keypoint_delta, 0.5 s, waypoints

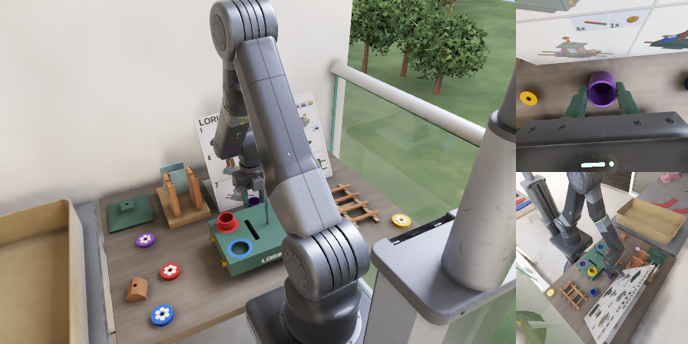R -52 701 844, 0 100 0, 91 0 41, 43. Base. Camera 738, -3 57 82, 100 6 0

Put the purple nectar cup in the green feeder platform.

R502478499510500505492500496 B500500500
